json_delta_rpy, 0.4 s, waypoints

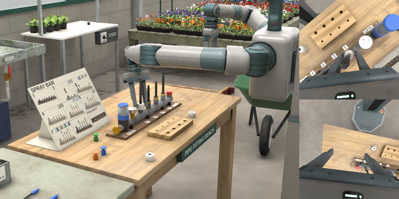R 440 -283 268, 0 0 -100, 0 100 0, 128. L 651 137 97, -24 16 -96, 55 84 0, 48. Base. Camera -354 2110 842, 41 -86 -31, -90 -44 0

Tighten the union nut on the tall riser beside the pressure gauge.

{"right": {"position": {"x": -0.2, "y": 0.5, "z": 0.1}, "rotation": {"roll": -0.1, "pitch": 0.0, "yaw": 0.0}}, "left": {"position": {"x": -0.2, "y": 0.5, "z": -0.7}, "rotation": {"roll": 0.2, "pitch": 0.0, "yaw": 59.5}}, "base": {"forward": 0.1, "left": 0.0, "turn_left": 0.0}}
